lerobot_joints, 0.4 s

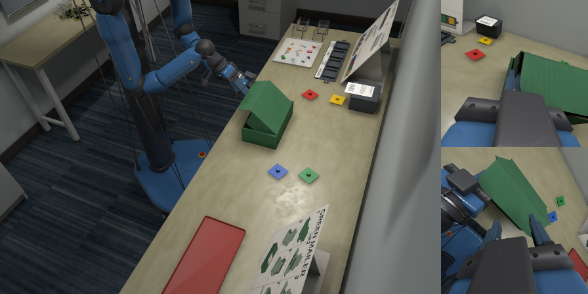R joints -31 -5 126 -9 -87 -34, 459 -27 1014, 56 15 -82, 76 -50 43, 61. L joints -30 -12 97 -65 -36 77, 528 94 932, 95 7 -31, 9 -99 7, 2. Torso joints 765. Base. Camera 969 -1069 1923, -36 58 -73, 89 44 -8
{"right_j1.pos": -31.3, "right_j2.pos": -4.7, "right_j3.pos": 125.7, "right_j4.pos": -9.4, "right_j5.pos": -86.9, "right_j6.pos": -33.5, "right_grip.pos": 65, "left_j1.pos": -29.9, "left_j2.pos": -12.0, "left_j3.pos": 97.1, "left_j4.pos": -65.4, "left_j5.pos": -35.7, "left_j6.pos": 76.6, "left_grip.pos": 2, "t1.pos": 764.5, "forward.pos": 0.0, "left.pos": 0.0, "turn_left.pos": 0.0}

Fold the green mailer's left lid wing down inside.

{"right_j1.pos": -28.9, "right_j2.pos": 17.5, "right_j3.pos": 107.0, "right_j4.pos": -5.8, "right_j5.pos": -109.4, "right_j6.pos": -61.0, "right_grip.pos": 65, "left_j1.pos": -29.8, "left_j2.pos": -12.0, "left_j3.pos": 97.1, "left_j4.pos": -65.3, "left_j5.pos": -35.6, "left_j6.pos": 76.6, "left_grip.pos": 0, "t1.pos": 764.5, "forward.pos": -0.2, "left.pos": 0.0, "turn_left.pos": 0.0}
